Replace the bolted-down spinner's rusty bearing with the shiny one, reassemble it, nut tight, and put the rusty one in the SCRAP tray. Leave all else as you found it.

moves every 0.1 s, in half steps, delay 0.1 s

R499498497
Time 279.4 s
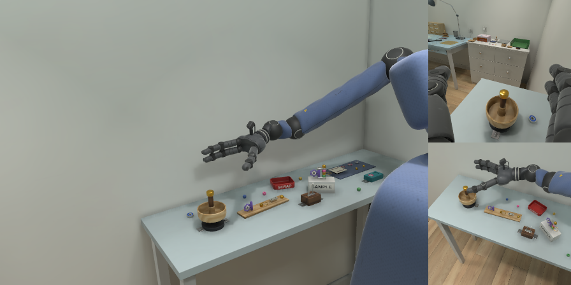C518 R501607537430515430429499571152t500408677i515590678m485590678e662543579

B500500505
B500500518
B500500535
B500500549
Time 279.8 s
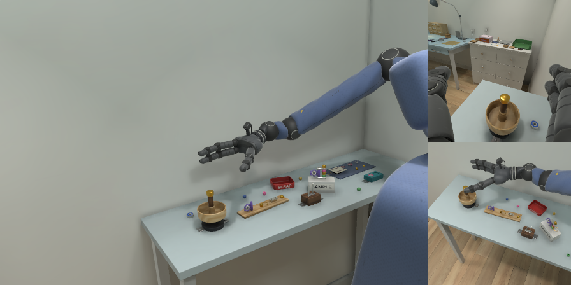C518 R497607533433514427427499568152t500408677i515590678m485590678e657543580

B500500559
B500500564
B500500564
B500500559
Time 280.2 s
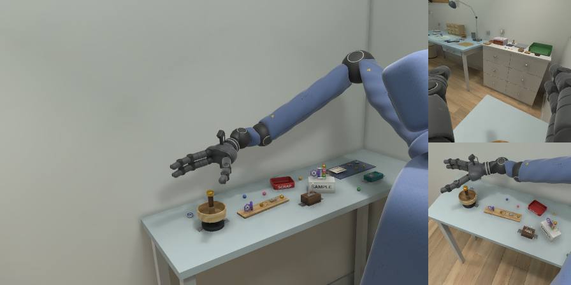C518 R477608508447515416415499553152t500408677i515590678m485590678e628543584

B500500549
B500500534
B500500516
hold
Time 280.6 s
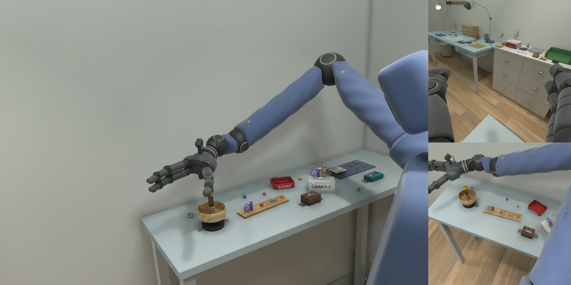C518 R466608489458515410409499542152t500408677i515590678m485590678e603543584

hold
hold
hold
hold
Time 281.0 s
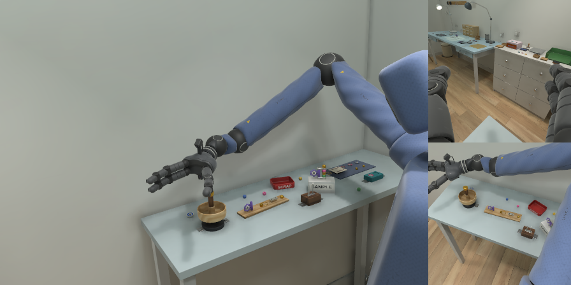C518 R466607489458514410409499542152t500408677i515590678m485590678e602543584

hold
hold
hold
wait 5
R504494501496506482500t500506500i500494500m500494500e522520520
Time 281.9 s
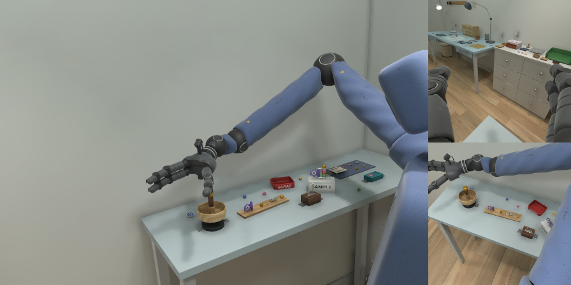C518 R466607489458514410409499542152t500408677i515590678m485590678e602543584

R506490506492512463500t500512500i500488500m500488500e539520526
R510494513488518445500t500511500i500489500m500489500e545510520
R510498513485524431500t500510499i500490499m500490499e546510519
R510500513485526425500t500507499i500490499m500490499
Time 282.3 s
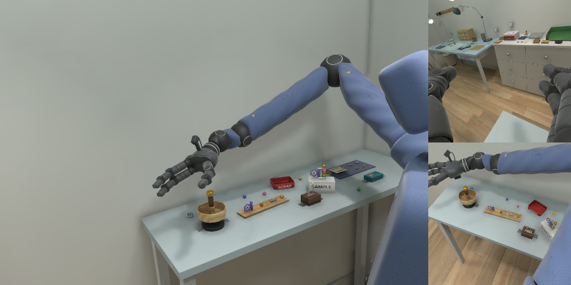C518 R467607492455521413419531550136t500420677i515578679m485578679e609545587

R510502516485526425500t500506500i500489500m500489500
R508502514484526423500t500506500i500488500m500488500
R508504514484526423500t500507500i500487500m500487500e511482494
R507502516484528423500t500508500i500488500m500488500e509480492
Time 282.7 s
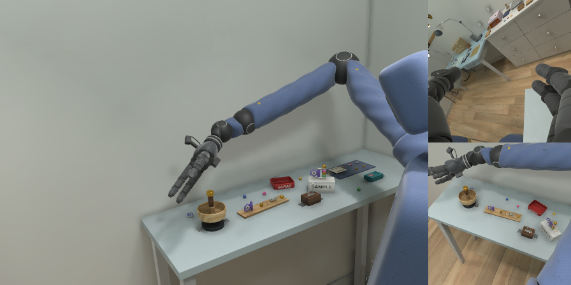C518 R470608495455536419462575554115t500428677i515565678m485565678e616543588

R508502514483532425500t500508500i500488500m500488500e507484493
R511504514484538426500t500508500i500488500m500488500
R510502516485542428500t500509500i500488496m500488496
R510502513485544431500t500509500i500488491m500488491
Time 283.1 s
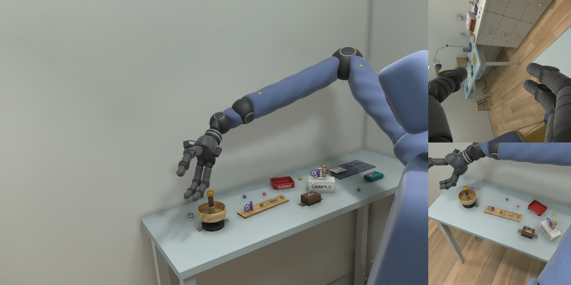C518 R472610500459550424523587544091t500437677i515551678m485551678e618539587

R510502513487548432500t500510500i500487484m500487484e507482490
R508504514488550433500t500509500i500488486m500488486e503476486
R508502514491550436500t500511496i500491491m500491491e499476484
R507502513489550438500t500512489i500497496m500497496e493480484
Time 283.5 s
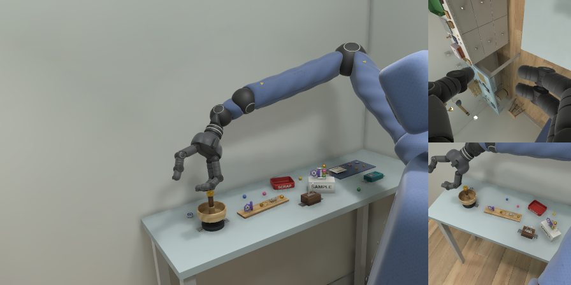C518 R474611504461562432575565516063t500449677i515534662m485534662e620535585

R508504511489552438500t500512485i500498499m500498499
R508504514489556438500t500512486
R510502516489560440500t500509495i500497499m500497499
R510502516492564443500t500508502i500491497m500491497e490484487
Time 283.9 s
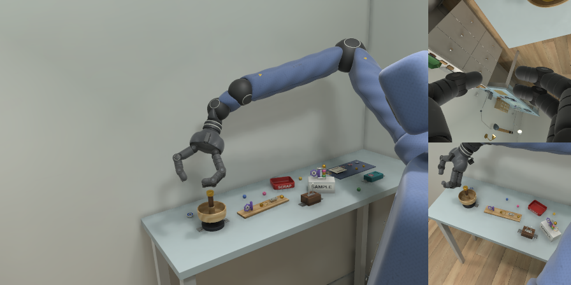C518 R476613508467573441594523475044t500465661i515531660m485531660e618532582

R508504514492566446500t500496503i500499500m500499500e487480484
R508502511495566449500t500499497i500502501m500502501
R508504511496568453500t500502494i500503501m500503501
R508504514498570455500t500502496i500502501m500502501
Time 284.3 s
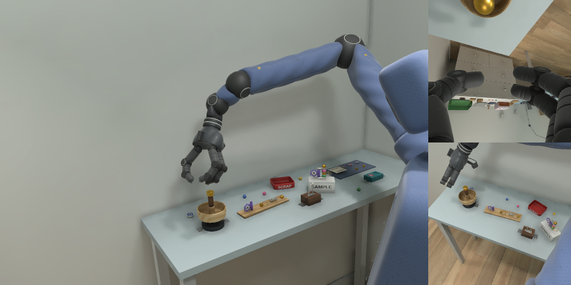C518 R478614512471583452572486432041t500466661i515529660m485529660e616528579

R508504514498570455500e478480477
R507504513499570456500e473478473
R508504511501572458500i500501500m500501500e471482476
R510504513499574462500e473488481
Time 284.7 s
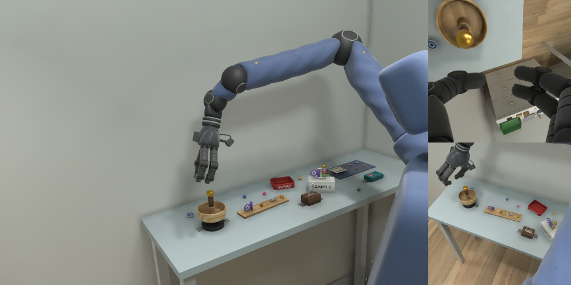C518 R480616516477590464519468407040t500468658i515530660m485530660e612524575

R510504516500578466500e475490483
R510504516503580469500e476492484
R508504511503580472500e473492481
R508506511506580475500e473490481
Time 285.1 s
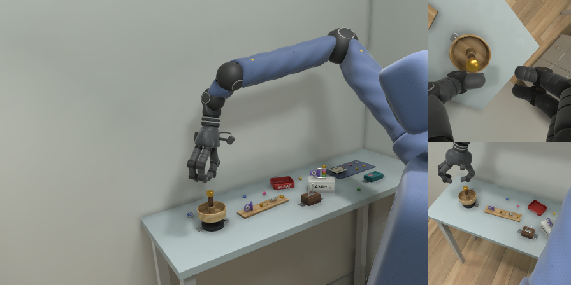C518 R483617520482596476455471415040t500468658i515531660m485531660e607522571

R510504513509578477500e472490480
R508504511509578480500e469488474
R507506513509580480500e468478464
R507506513509578480500e461480463
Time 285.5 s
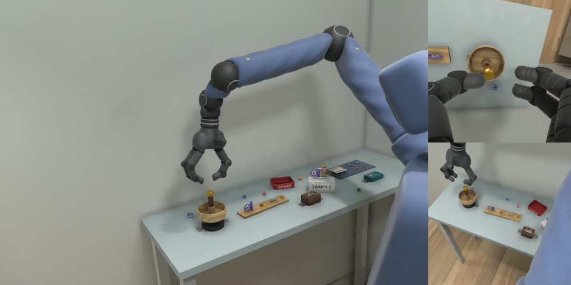C518 R485619524488599490411485456040t500468658i515531660m485531660e602520567

R506506511510572482500e457490470
R506514509507558485500e462500478
R504522504504540490500e473498481
R501514501503520494500e485496487
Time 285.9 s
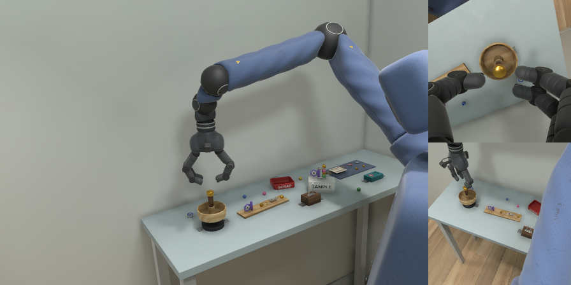C518 R486622527499600499400499504040t500468658i515531660m485531660e594517560

hold
hold
R500498497
hold
hold
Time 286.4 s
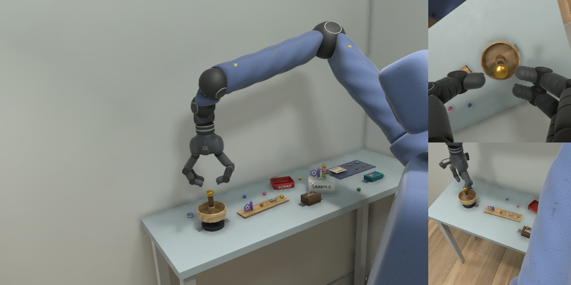C518 R487623528500600500400500509040t500468658i515531660m485531660e592516558

R500496494
R499496493
hold
hold
hold
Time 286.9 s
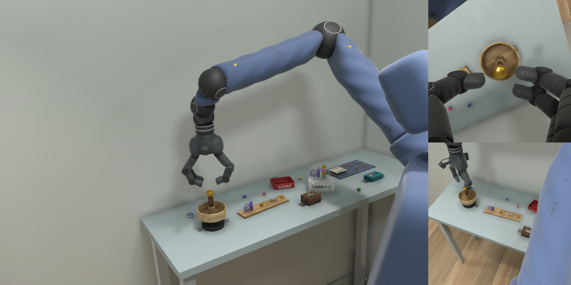C518 R486623527500600500400500509040t500468658i515531660m485531660e592516558

R503512500
R504528501
R503538503
R503540500
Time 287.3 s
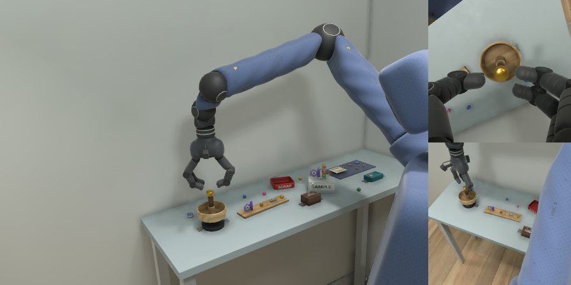C518 R487627528500600500400500509040t500468658i515531660m485531660e592517560

R503534497e493518513
R500526497e494514508
R500514497
hold
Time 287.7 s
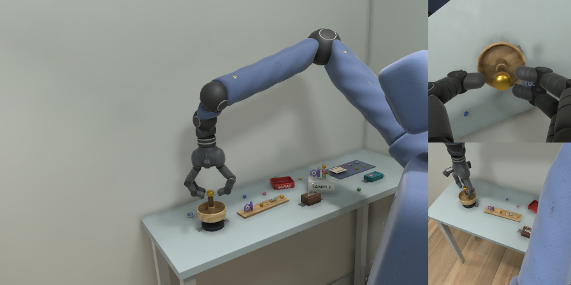C518 R487634528500600500400500509040t500468658i515531660m485531660e590521562

hold
hold
Rt500506500i500495500m500495500
hold
Ri500495500m500495500
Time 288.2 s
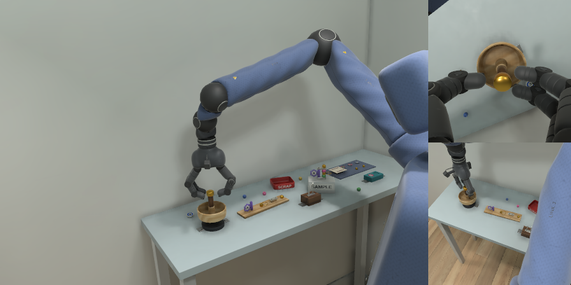C518 R487635528500600500400500509036t500470658i515529660m485529660e590521562

Rt500503500i500495500m500495500
Ri500495500m500495500
Rt500502500i500495500m500495500
Rt500503500i500495500m500495500
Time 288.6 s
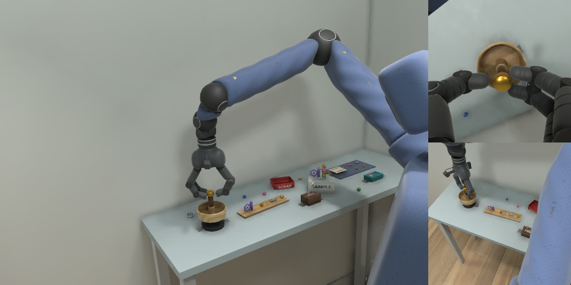C518 R487635528500600500400500509026t500474659i515523660m485523660e590521562

Rt500503500i500495500m500495500
Rt500504500i500495500m500500499
Rt500504500i500501500m500501500
Rt500504500i500501500
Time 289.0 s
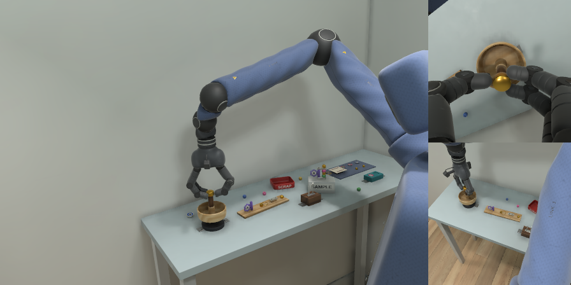C518 R487635528500600500400500509019t500478659i515519661m485520660e590521562

Rt500504500
Rt500504500
Rt500503498i500496498m500496498
Rt500511492i500488494m500488494
Rt500519487i500481490m500482490
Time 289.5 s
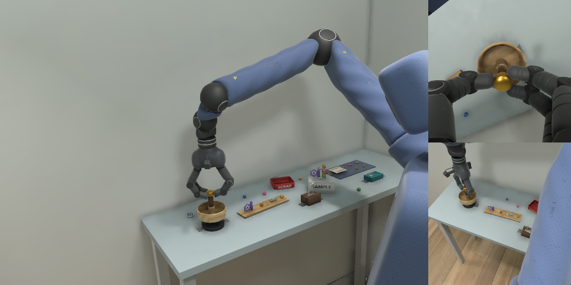C518 R487635528500600500400500509016t500482659i515520660m485521660e590521562

R500496497501478501500t500520486i500481490m500481490
R501494499501438501500t500521486i500482490e503486489
R500494500500412500500i500482491m500483492
R499494499501404499500t500520487e502476476
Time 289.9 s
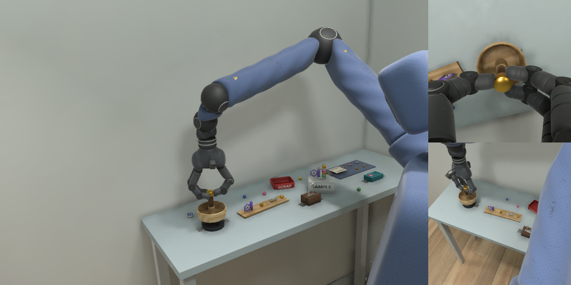C518 R487635528500600500402500479012t500483657i515517659m485518659e590520561

R499494499503402500500
R497494497501402501500e502472473
R499494496500402500500
R499496496501402499500e498474472
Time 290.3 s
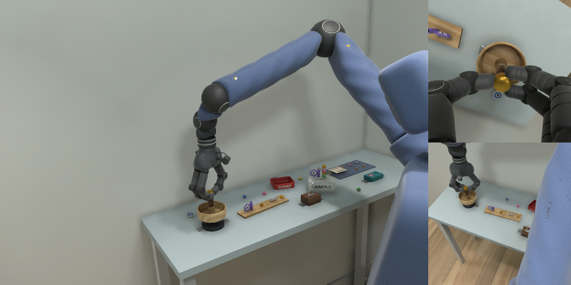C518 R487635529500600500442500418012t500483658i515517659m485518659e591514556

R499496496503402500500
R497494494501400501500e499474467
R499494493501400501500
R499496493503400500500e496474462
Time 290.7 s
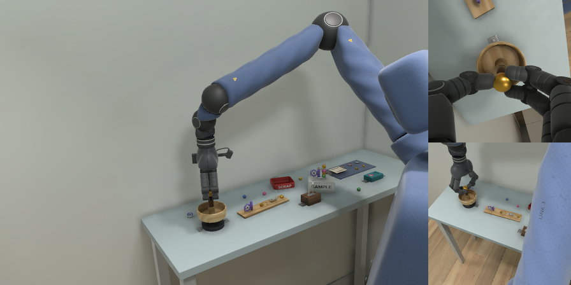C518 R486635529500600499514499401012t500483658i515516659m485518659e591508549

R499496493503398500500
R500496492501398501500e498474460
R500496492501398501500
R500496492503400500500
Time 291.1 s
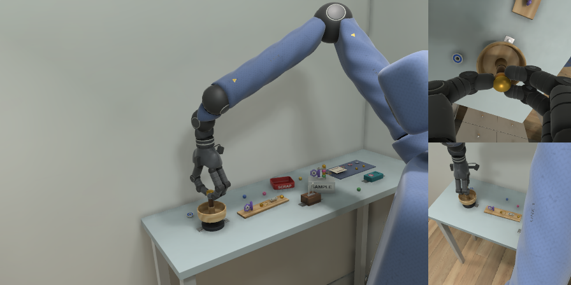C518 R486635529500600499579500439012t500482658i515516659m485517659e591502541

R502496490503400500500e495476458
R502496490501398501500e496476456
R503496492501398501500e496476456
R503496492501398501500e495478455
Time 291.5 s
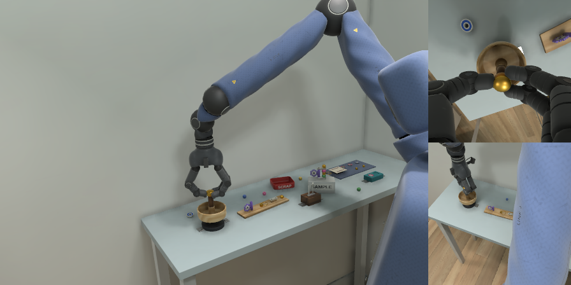C518 R485635529500600500599500511012t500483658i515516659m485517659e590497531

R504496490501396501500e495480455
R506496492501398501500e495482455
R504496493500402500500
R504496493500406500500e495492474
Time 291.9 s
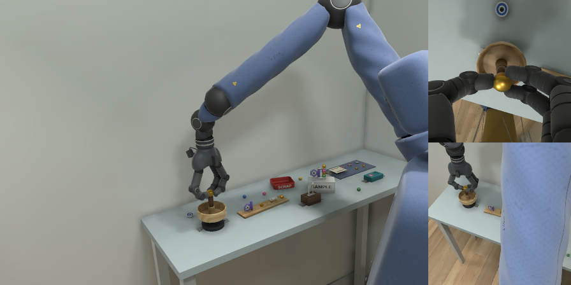C518 R486635528500600500563500577012t500483658i515517659m485517659e589492520

R506496494501406501500e500498492
R506496494501408501500e503500503
R504496496500432500500e500502506
R504496496500470500500
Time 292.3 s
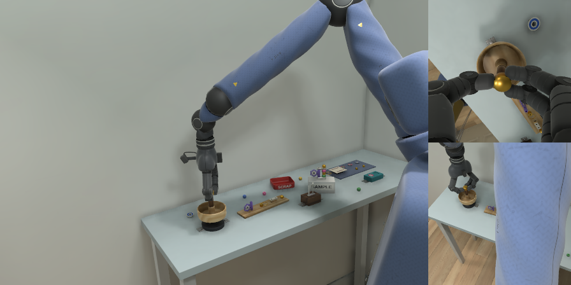C518 R486635528500600500500500600012t500483658i515517659m485517659e589490516

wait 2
Rt500515491i500487494m500488494
Rt500505498i500496499m500496499
Rt500499500i500501500m500501500
Rt500498500i500502500m500502500
